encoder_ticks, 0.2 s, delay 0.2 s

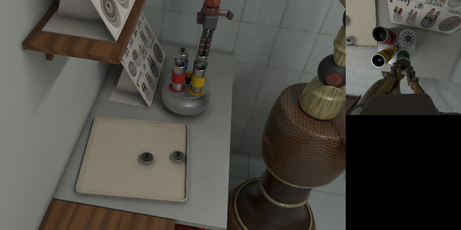R joints 31 0 30 94 0 55 -26, 478 -265 281, 0 0 -100, -8 -100 0, 13. Torso joints 251. Camera 883 1023 1168, -17 -70 -69, -98 15 9
2397,2049,2391,3117,2047,2677,1754,13,251

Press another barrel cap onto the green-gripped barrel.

2398,2051,2395,3119,2047,2669,1754,0,251
